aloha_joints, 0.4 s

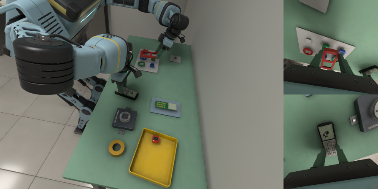R joints -35 133 57 132 89 -68 92, 393 -201 793, 1 0 -100, -18 -98 0, 33. L joints 118 18 -85 73 -76 102 -116, 531 87 831, -37 -4 -93, 11 -99 -1, 50. Torso joints 309. Base. Camera 527 -682 1313, -5 66 -75, 98 17 9
[2.067, 0.317, -1.485, 1.275, -1.333, 1.786, -2.032, 0.45, -0.618, 2.326, 0.999, 2.300, 1.553, -1.187, 1.603, 0.30, 0.309, 0.000, 0.000, 0.000]

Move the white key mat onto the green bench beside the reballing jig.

[2.067, 0.317, -1.485, 1.274, -1.333, 1.786, -2.032, 0.40, -0.609, 2.324, 1.004, 2.302, 1.565, -1.192, 1.599, 0.27, 0.309, 0.000, 0.000, 0.000]
